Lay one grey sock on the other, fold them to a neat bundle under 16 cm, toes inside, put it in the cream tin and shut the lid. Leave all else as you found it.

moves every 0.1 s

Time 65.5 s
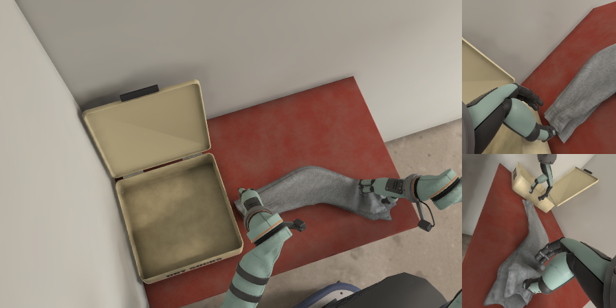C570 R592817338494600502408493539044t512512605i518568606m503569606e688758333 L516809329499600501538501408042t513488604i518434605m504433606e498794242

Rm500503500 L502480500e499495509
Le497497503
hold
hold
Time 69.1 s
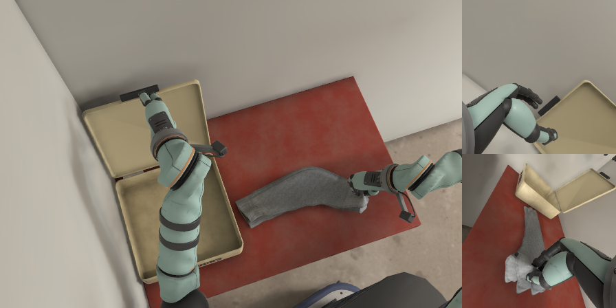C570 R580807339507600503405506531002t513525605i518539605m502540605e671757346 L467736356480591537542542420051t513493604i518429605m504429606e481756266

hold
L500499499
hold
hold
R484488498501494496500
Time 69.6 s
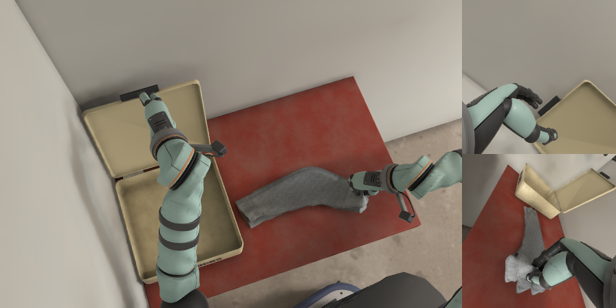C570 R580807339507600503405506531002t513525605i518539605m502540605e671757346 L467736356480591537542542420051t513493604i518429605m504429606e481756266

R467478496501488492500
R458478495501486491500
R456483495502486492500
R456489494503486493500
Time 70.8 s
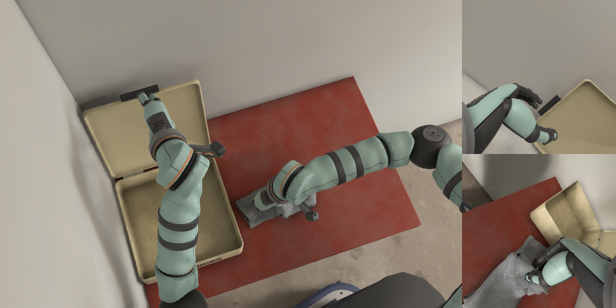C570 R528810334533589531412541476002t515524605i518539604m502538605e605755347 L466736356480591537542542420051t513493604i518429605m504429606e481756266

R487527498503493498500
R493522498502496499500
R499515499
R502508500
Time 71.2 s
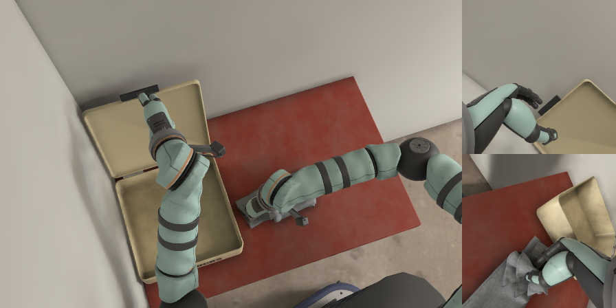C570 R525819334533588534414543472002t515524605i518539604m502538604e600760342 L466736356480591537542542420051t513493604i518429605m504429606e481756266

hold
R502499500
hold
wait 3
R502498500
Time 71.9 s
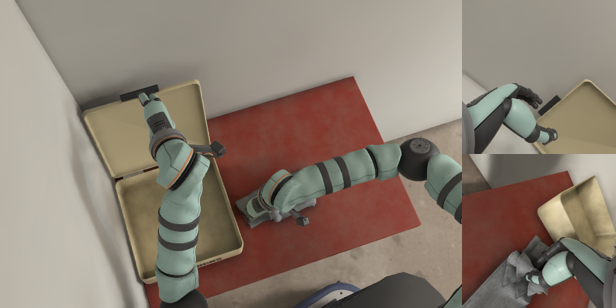C570 R525819334533588535414543473002t515524605i518539604m502538604e601761342 L466736356480591537542542420051t513493604i518429605m504429606e481756266

hold
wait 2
Rt500528489i497485492m502494496
R501497499t499514496i499500500m500506501
R501496499t498491500i500524503m499525503
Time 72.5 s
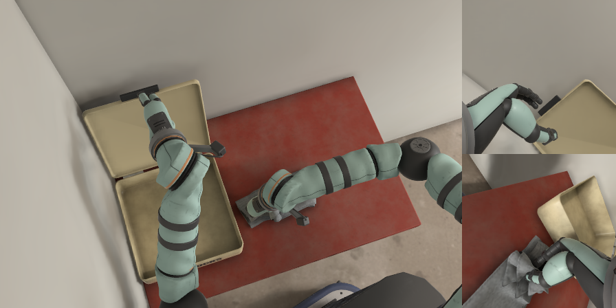C570 R525819334533588535414543473004t515526605i518542606m502542605e601760342 L466736356480591537542542420051t513493604i518429605m504429606e481756266

R501495500t498478500i501536501m499534502
R502494500t498473499i499534498m502530499
R502492499t499483499i499519498
R501490499i499506499
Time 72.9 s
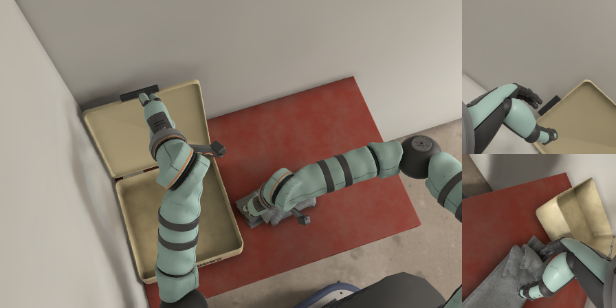C570 R525817334533588535414543473059t513503605i518576605m503574606e601759343 L466736356480591537542542420051t513493604i518429605m504429606e481756266

R501486500499500501500t500499500
R503476501495499505500
R506469502491498509500
R514477506489500511500
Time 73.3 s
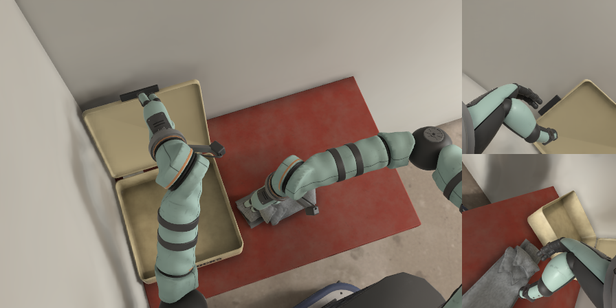C570 R526808334526592529412534468062t513502605i518577606m504577605e606756347 L466736356480591537542542420051t513493604i518429605m504429606e481756266

R523489512489502512500
R531499515490503513500
R535507517490504513500e556524502
R537510518490505513500
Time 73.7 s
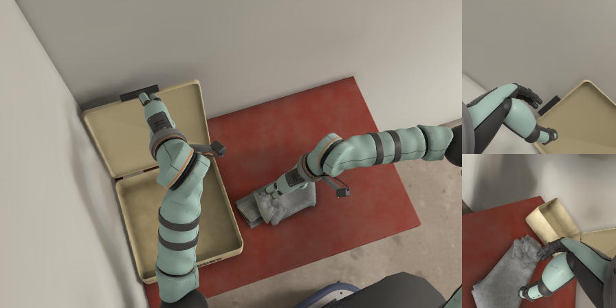C570 R539808341505599511405508469062t513502605i518577606m504577605e628763351 L466736356480591537542542420051t513493604i518429605m504429606e481756266

R537511518490505513500
R536511517490505513500
R534510516491505512500
R521506510495503507500
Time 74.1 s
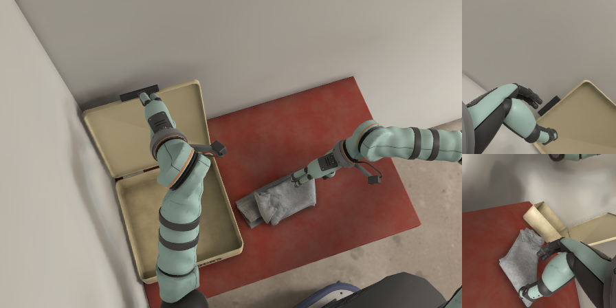C570 R554812348487599497404487477062t513502605i518577606m504577605e652771346 L467736356480591537542542420051t513493604i518429605m504429606e481756266

hold
hold
hold
hold
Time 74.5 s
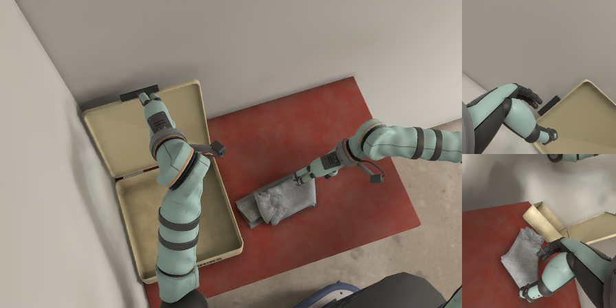C570 R554813348487599497404486477062t513502605i517577606m504577605e654771345 L466736356480591537542542420051t513493604i518429605m504429606e481756266

hold
R501499498
R500499498
hold
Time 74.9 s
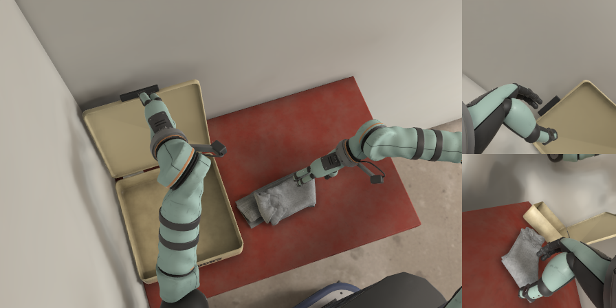C570 R554813348487599497404486477062t513502605i518577606m504577605e654771345 L467736356480591537542542420051t513493604i518429605m504429606e481756266

hold
hold
hold
R497510496t500504500i500496500m500495500
R493521495
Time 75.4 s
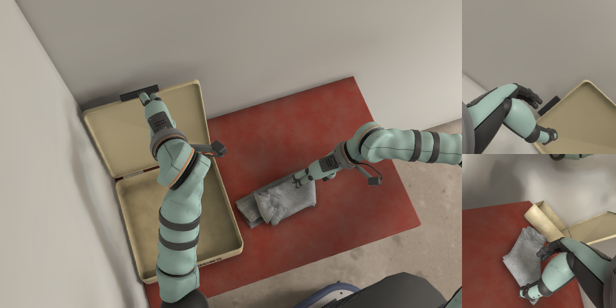C570 R553815348487599497404486477060t513503605i517576606m504576605e653772345 L467736356480591537542542420051t513493604i518429605m504429606e481756266

R494521496t500504500m500495500
R497516497t500504500i500496500m500495500
R499510498t500504500m500495500
R500504499t500504500i500496500m500495500
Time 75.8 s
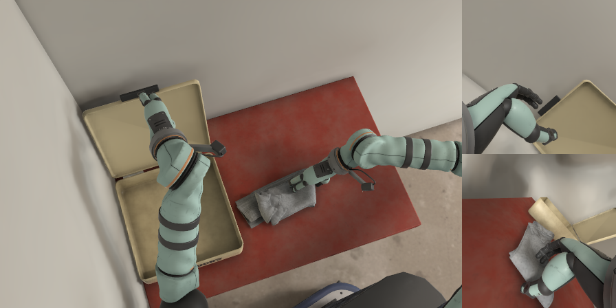C570 R551823347487599497404486477049t513508605i517571606m504569605e650777342 L466736356480591537542542420051t513493604i518429605m504429606e481756266

R501500499t500504500i500496500m500495500
Rt500504500i500496500m500495500
Rt500504500i500496500m500495500
Rt500504500i500495500m500495500
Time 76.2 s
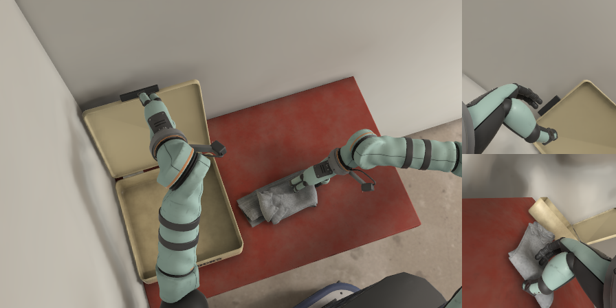C570 R551823347487599497404486477040t513512605i517567606m504564605e650777342 L466736356480591537542542420051t513493604i518429605m504429606e481756266

Rt500504500i500495500m500495500
Rt500504500i500494500m500495500
Rt500505500i500494500m500495500
Rt500505500i500494500m500495500
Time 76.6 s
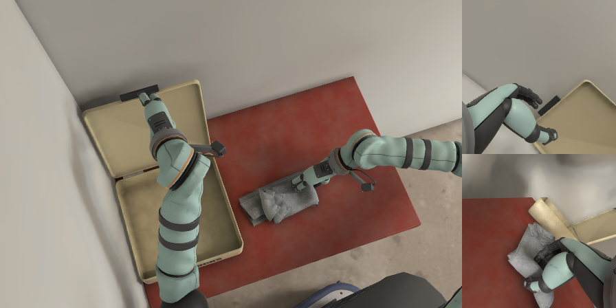C570 R551823347486599497404486477030t513517605i517561606m504559605e650777342 L466736356480591537542542420051t513493604i518429605m504429606e481756266

Rt500505500i500493500m500495500
Rt500505500i500493500m500495500
Rt500505500i500492500m500495500
Rt500505500i500492499m500495500
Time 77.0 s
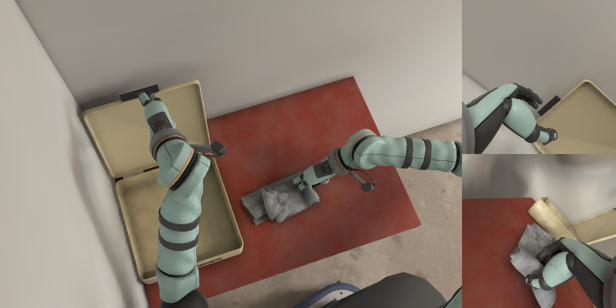C570 R551823347486599497404486477019t513522605i517555606m504554606e650777342 L466736356480591537542542420051t513493604i518429605m504429606e481756266

Rt500505500i500491499m500494500
Rt500506500i500491499m500494500
Rt500507499i500492499m500494499
R501501499t500507499i500492499m500494499
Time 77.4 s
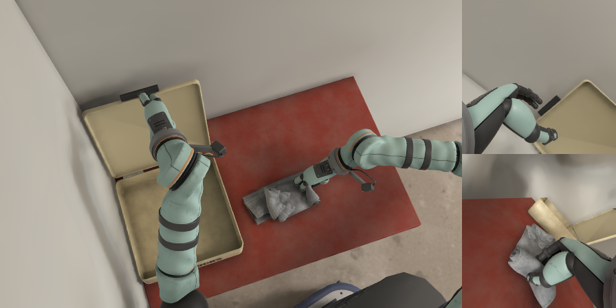C570 R551823347486599497404486477010t512526605i518548606m504549606e650777342 L466736356480591537542542420051t513493604i518429605m504429606e481756266

Rt500507499m500494499
Rt501502500i500497499m500494500
Rt502517494i499486495m500494497
R502501500t504532486i498477489m500489494
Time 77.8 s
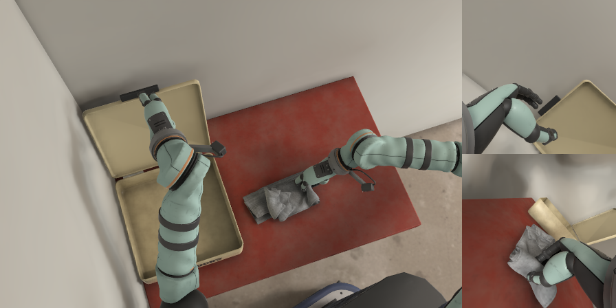C570 R551823346486599497404486477006t512527605i518546606m504546606e650777342 L466736356480591537542542420051t513493604i518429605m504429606e481756266

R507499502t506541476i497470483m501486491
R512495504
R509488503502499497500
R502480499504498494500m503487493
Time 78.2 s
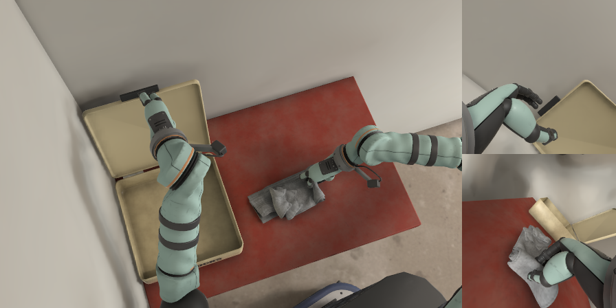C570 R555819348490599499404490476004t512528605i518545606m501545605e653774344 L467736356480591537542542420051t513493604i518429605m504429606e481756266

R493474495506497491500t507540476i497471483
R486471492507497490500
R480473490507497490500m500486492
R479477489507497491500
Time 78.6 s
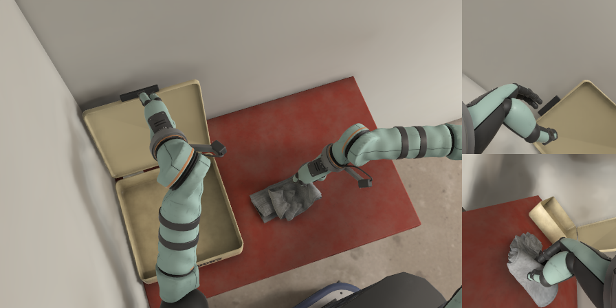C570 R549809346502600508404504472004t512528605i518544606m505545605e643765350 L467736356480591537542542420051t513493604i518429605m504429606e481756266

R487486492t506541476
hold
R501498499500500500500
hold
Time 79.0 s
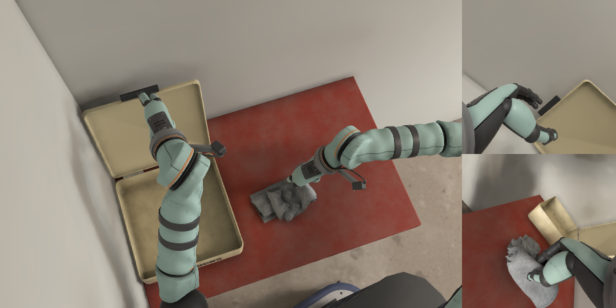C570 R546806344507599511405510471004t512527605i518544606m502544605e638762352 L467736356480591537542542420051t513493604i518429605m504429606e481756266

hold
R493495495502499498500 L500499499
R481490490505498494500
R473490486507498491500
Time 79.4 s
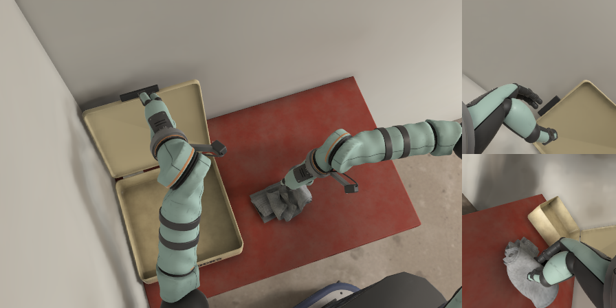C570 R541804342512598516406517469004t512527605i518544606m502544605e631760352 L467736356480591537542542420051t513493604i518429605m504429606e481756266

R470493484508498491500
R471499485508498492500
R474506486507499492500m502487493
R477511488507499493500
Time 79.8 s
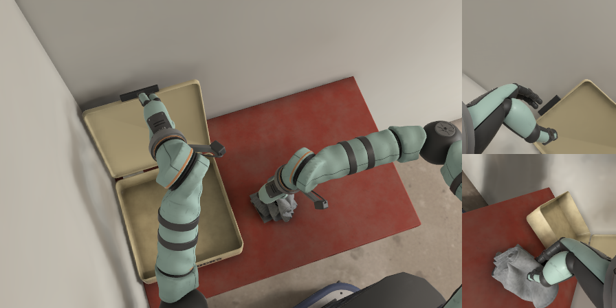C570 R528806336525593527410532470004t512527605i518544606m503544605e611755349 L466736356480591537542542420051t513493604i518429605m504429606e481756266

R481514490506499494500
R486515491505499496500
R490514494503499498500
R494514496502500499500
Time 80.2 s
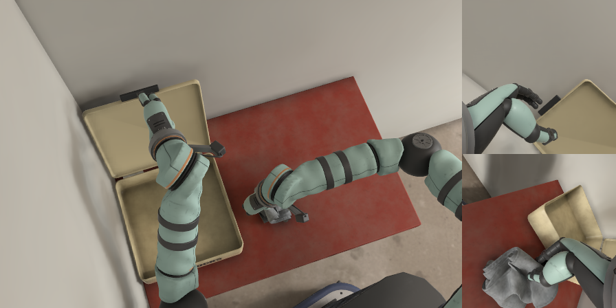C570 R522813333530590533413540471004t512527605i518543606m504544605e600757343 L466736356480591537542542420051t513493604i518429605m504429606e481756266

R498513498
R500508498
R501503499
hold
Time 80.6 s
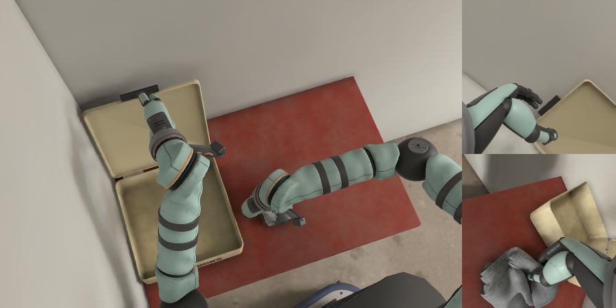C570 R522816333530589534413540472004t512527605i518543606m504544605e599759342 L466736356480591537542542420051t513493604i518429605m504429606e481756266

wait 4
R502498501
hold
hold
hold
Rt505538480i497475486m500490494
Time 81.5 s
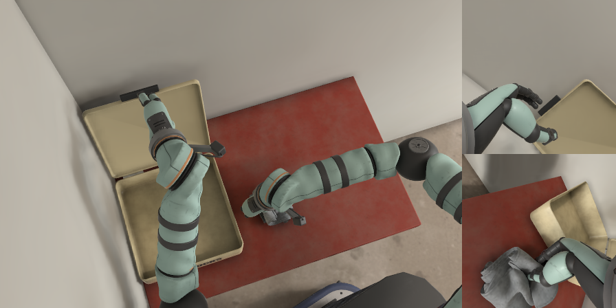C570 R522816333530589534413540472004t512527605i518543606m504544605e599759342 L466736356480591537542542420051t513493604i518429605m504429606e481756266

R501497500t502517494i499495498m500506500
R501496500t500486501i500523502m500524502
R502495499t500473499i500533500m500529501
R502494499t501468499i500530498m501524500
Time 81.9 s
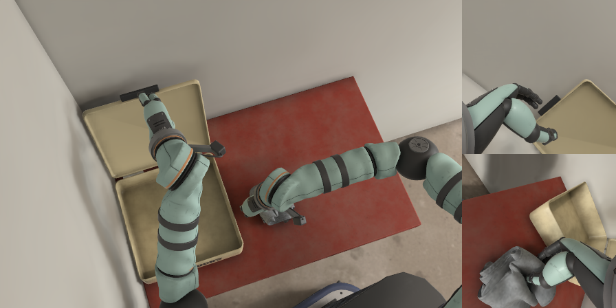C570 R522815333530589534413540472033t512518606i518562608m503564607e599759342 L466736356480591537542542420051t513493604i518429605m504429606e481756266

R501492500t500480498i500518497m501516498
R501490500t500493499i500507498m501507499
R501487499499499501500
R503483500494499504500t500501500
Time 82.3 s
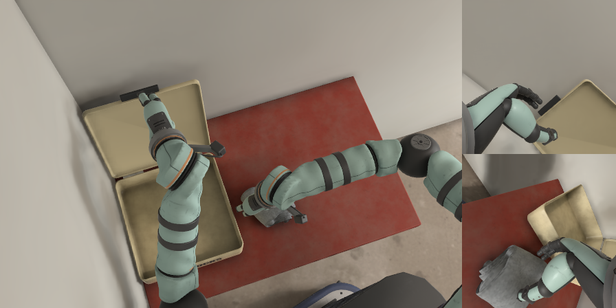C570 R522811333529590533413539471067t513499604i518579605m504578605e600757343 L466736356480591537542542420051t513493604i518429605m504429606e481756266

R506481502490498507500
R509486504489498510500e524510508
R511493506490499511500
R513497507490499512500
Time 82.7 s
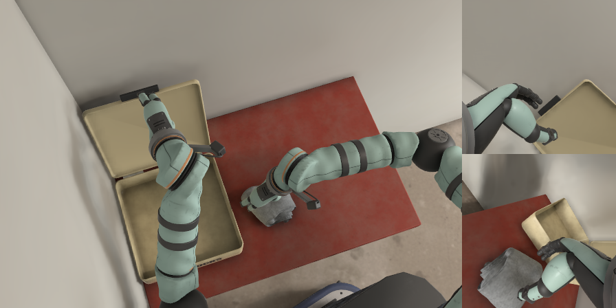C570 R524806334515597520409522464066t513500604i518579605m504578605e610760347 L466736356480591537542542420051t513493604i518429605m504429606e481756266

R514500507490499512500
R515501507491499512500
R515501507491499512500
R515501507491499512500
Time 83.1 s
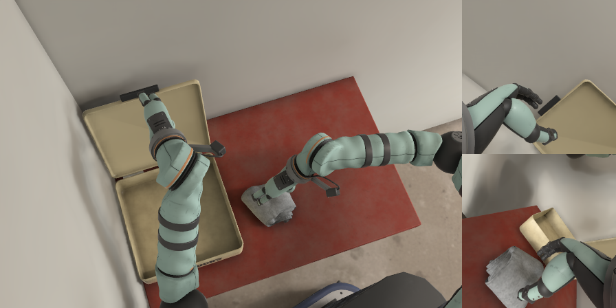C570 R529807337499600507408502461066t513500604i518579605m504578605e624767348 L466736356480591537542542420051t513493604i518429605m504429606e481756266

R514501506490499512500
R514502507490499512500
R513502507492499512500
R509500504495500507500
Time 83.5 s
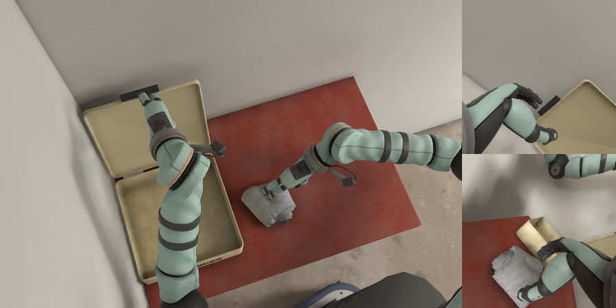C570 R535808340478597491411476461066t513500604i518579605m504578605e636775345 L466736356480591537542542420051t513493604i518429605m504429606e481756266

R503499500498500502500
hold
hold
hold
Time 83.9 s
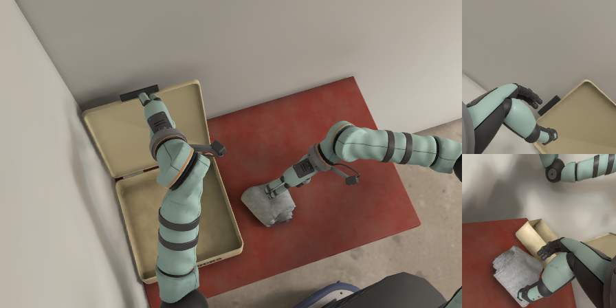C570 R536808340476597489411474462066t513500604i518579605m504578605e637775344 L466736356480591537542542420051t513493604i518429605m504429606e481756266

hold
hold
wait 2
R499515495500502500500t500504500i500495500m500497500
R497531493500505500500t500506500i500493500m500495500
